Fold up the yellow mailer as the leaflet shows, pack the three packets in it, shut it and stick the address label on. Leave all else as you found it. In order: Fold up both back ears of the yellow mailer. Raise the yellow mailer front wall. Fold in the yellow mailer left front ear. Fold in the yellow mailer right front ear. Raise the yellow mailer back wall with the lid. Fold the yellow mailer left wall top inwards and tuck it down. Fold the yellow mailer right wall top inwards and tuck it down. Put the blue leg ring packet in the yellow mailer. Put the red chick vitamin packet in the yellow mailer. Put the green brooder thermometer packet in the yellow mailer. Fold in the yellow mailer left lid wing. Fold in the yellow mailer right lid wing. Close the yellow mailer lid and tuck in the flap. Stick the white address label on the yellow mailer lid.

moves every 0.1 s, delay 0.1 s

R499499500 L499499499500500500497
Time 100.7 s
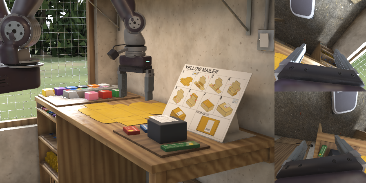C510 R499557554499600500423499563094e458444556 L346551707499600501422499563094e342441662

R498501515500494500500 L510503501500507500500
R496504538500484500483 L528507504500518500483
R494506554500477500500 L540511507500525500500
R494507561500475500484 L544512509500527499483
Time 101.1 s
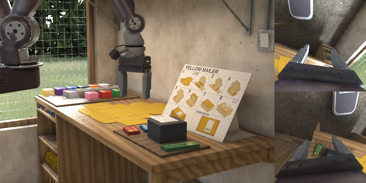C510 R498558561499600500417499555078e458444560 L352552707499600501430499571074e344442663

R493507561501475500500 L544513508500528499500
R493506560501475500485 L544512507500528499483
R493506559501474500500 L543511506500528499500
R493506559501475500485 L543511507501527499484
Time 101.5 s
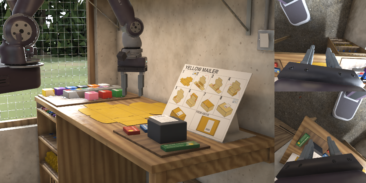C510 R496561586499600499403500522047e458446574 L370557711499600500463499593040e355448668

R493506559502475500500 L544511507502527498500
R494506561502475500485 L544512507503528498491
R494506560501475500500 L543511507503528498500
R493506560501475499500 L544511507503527498500
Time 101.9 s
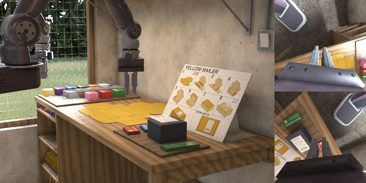C510 R494565614499600499402499482017e458451588 L391563714500600503507497600015e365456671

R493506560502474499500 L544511507501527499500
R493506559502475499500 L543512506499527500500
R494506559501475500500 L542511506498527501500
R494506560501475500500 L540511506498526501500
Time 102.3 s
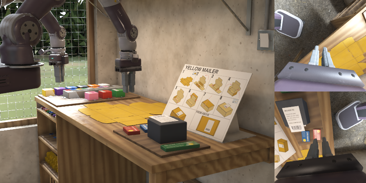C510 R491568639500600500414500448017e456459602 L409568717501600502544498590015e376465673

R494506556501476500500 L529508504499519500500
R494505549501479500500 L513503501
R495502533501486500500 L502499500500502499500
R497500515 L499498499
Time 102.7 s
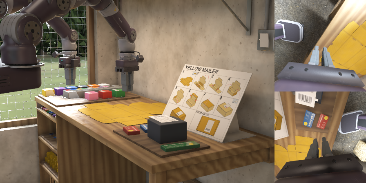C510 R489570661500600499435499424017e454471615 L419571719500600500562500578015e383475674

R499499503501498500500
hold
hold
hold
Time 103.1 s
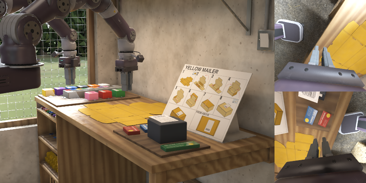C510 R489570663500600500438500422017e454474617 L419570719500600500563500578015e383475674

hold
R499498499
L498498499
R499498498
L499498499
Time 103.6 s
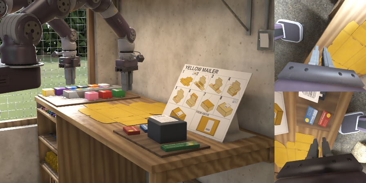C510 R489570663500600500437500422017e454474617 L419570719500600500563500578015e383475674

hold
hold
R499500499 L499500499
R499505499e500507501 L499505499e501508501
R499513499e500515501 L499513499e501516501
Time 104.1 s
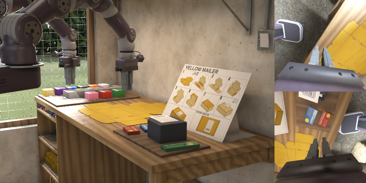C510 R489570663500600500437500422017e454474617 L419570719500600500563500578015e383475674

R499521499e501522501 L499521499e501523501
R500523500e501524502 L499524499e502525502
R500519500e500520501 L500519499e501521501
R499516499e500519500 L500515499e501519501
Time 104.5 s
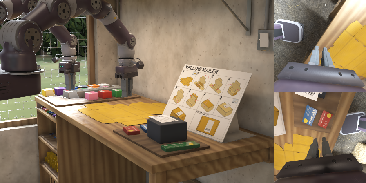C510 R489578663499600500437500422017e454481617 L419578719500600500563500578015e383482675

R499516498e500519500 L499515499e501519501
R499514498e500518500 L498514499e500518501
R499508499e499513499 L499508499e500514500
hold
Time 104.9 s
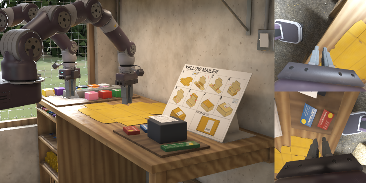C510 R489585663500600500437500422017e454488617 L419585719500600500563500578015e383489675

hold
hold
hold
hold
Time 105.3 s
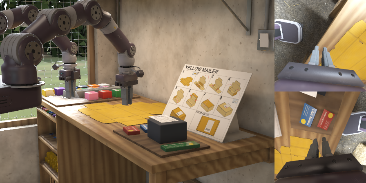C510 R489586663500600500437500422017e454489617 L419586719500600500563500578015e383490674

B502503498
B507508495
B514515490
B520521486
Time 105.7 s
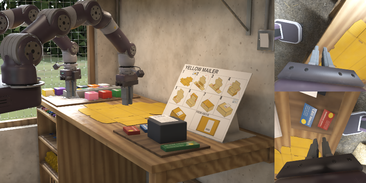C510 R489586664500600500437500423017e454489618 L420585721500600500563500577015e383491676

B526528481
B531534478
B537539474
B541543471
